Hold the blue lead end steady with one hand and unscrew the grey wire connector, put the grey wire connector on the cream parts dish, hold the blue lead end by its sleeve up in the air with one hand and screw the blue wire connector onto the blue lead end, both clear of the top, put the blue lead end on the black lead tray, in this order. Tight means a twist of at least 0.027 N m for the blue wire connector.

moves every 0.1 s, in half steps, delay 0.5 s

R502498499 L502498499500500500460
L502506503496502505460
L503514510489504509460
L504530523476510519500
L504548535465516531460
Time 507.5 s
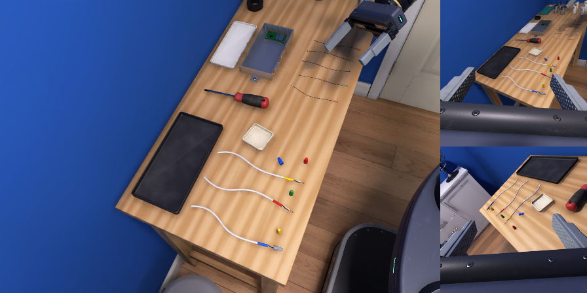C559 R552648393428540443459542581110e632581374 L497629256482530594596528510110e576576219

L506562545457522537460
L507566547453526538460
L507566547451530539460
L507568547450534537460
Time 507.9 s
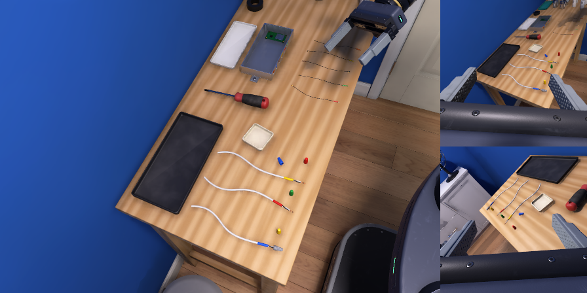C559 R552648393428540443459542581110e632581373 L498631257482534592595532507099e576576219

L507568547452538533467
L506564545453540531500
L506566545452544529500
L508564544454544525500
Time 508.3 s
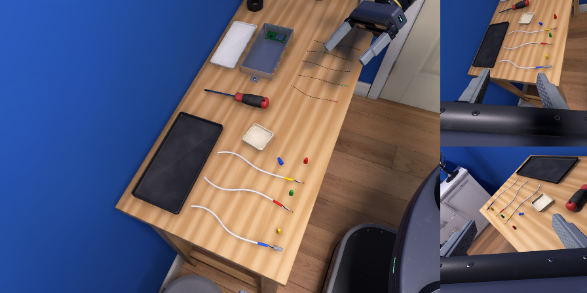C559 R552648393428540443459542581110e632581373 L498643267485557581583552479060e577575219

L507564543454546521500
L507564543455548518500
L506564545454552513500
L507562543457554510500
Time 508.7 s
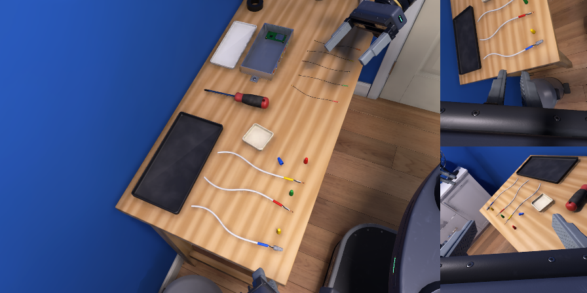C559 R552648393428540443459542581110e632581373 L499657277489578561558555440020e573576218

L506562541460550508500
L507562538464546506500
L506562536471538501500
L505560532477530500500
